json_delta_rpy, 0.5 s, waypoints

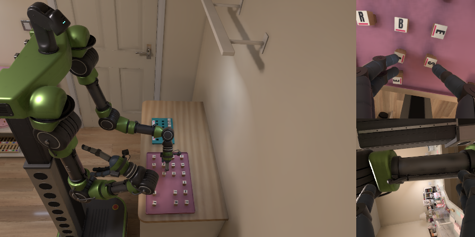R 176 -251 581, -95 29 -11, 10 -3 -99, 126, tips 0 -75 146, 12 74 147, -12 74 147. L 505 85 81, -4 6 -100, 7 -100 -6, 53, tips 0 35 145, 12 -34 146, -12 -34 147. Base. Camera 389 -869 1410, 12 71 -69, 99 -7 10

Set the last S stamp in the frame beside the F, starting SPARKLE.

{"right": {"position": {"x": 0.0, "y": -0.1, "z": -0.1}}, "left": {"position": {"x": -7.1, "y": -29.2, "z": -18.8}, "rotation": {"roll": -2.4, "pitch": -2.1, "yaw": -10.6}, "thumb": {"thumb_x": 0.0, "thumb_y": -0.3, "thumb_z": -0.2}, "index": {"index_x": 0.0, "index_y": -0.3, "index_z": 0.0}, "middle": {"middle_x": 0.0, "middle_y": 0.2, "middle_z": 0.1}}}
